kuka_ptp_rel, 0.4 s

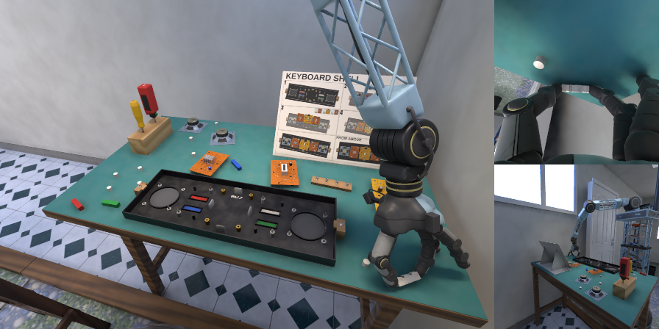R joints 22 91 -31 77 20 22 1, 479 -555 26, -29 -31 -90, 72 -69 1, 49, tips 0 -39 176, 30 110 168, 0 33 178, -30 110 168. Torso joints 911. Base. Camera 87 -413 523, 69 41 -60, 48 -88 -4

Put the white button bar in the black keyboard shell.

PTP_REL {A1 4.82, A2 -2.61, A3 4.74, A4 0.76, A5 -0.32, A6 -1.42, A7 -4.81}
GRIP(47.1)
SET_thumb({thumb_x 0.0, thumb_y -2.5, thumb_z 0.5})
SET_middle({middle_x 0.0, middle_y 4.7, middle_z 0.9})
